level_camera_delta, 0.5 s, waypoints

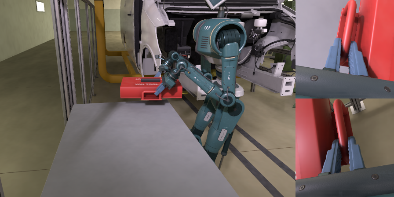R 45 411 1641, -64 76 -15, -3 17 98, 14. L 53 412 1338, -64 76 11, -2 -17 99, 14. Base. Camera 518, 0 32 95, 100 0 0

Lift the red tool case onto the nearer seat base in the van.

R504496500500499500486 L503493500501499501486 B487412494
